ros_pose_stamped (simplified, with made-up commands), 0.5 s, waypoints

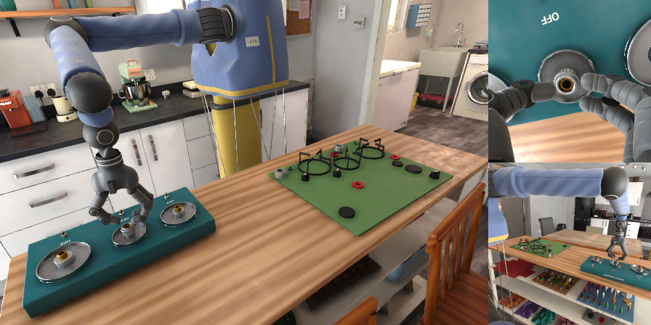R 587 -815 108, -1 -3 -100, 34 94 -3, 28, tips 0 -28 160, 15 22 160, -15 23 161. Base. Camera 1282 -838 584, -76 46 -47, 55 83 -7
pose: {position: {x: 0.5871, y: -0.8152, z: 0.1078}, orientation: {x: -0.173, y: -0.985, z: 0.017, w: 0.002}}
gripper: {position: 0.0279}
thumb: {thumb_x: 0.0000, thumb_y: -0.0277, thumb_z: 0.1597}
index: {index_x: 0.0152, index_y: 0.0221, index_z: 0.1605}
middle: {middle_x: -0.0152, middle_y: 0.0232, middle_z: 0.1610}
base: {forward: 0.0000, left: 0.0000, turn_left: 0.000}

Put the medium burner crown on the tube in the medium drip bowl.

pose: {position: {x: 0.5757, y: -0.6173, z: 0.1203}, orientation: {x: -0.166, y: -0.986, z: 0.002, w: 0.003}}
gripper: {position: 0.0471}
thumb: {thumb_x: 0.0000, thumb_y: -0.0347, thumb_z: 0.1586}
index: {index_x: 0.0152, index_y: 0.0341, index_z: 0.1605}
middle: {middle_x: -0.0152, middle_y: 0.0336, middle_z: 0.1600}
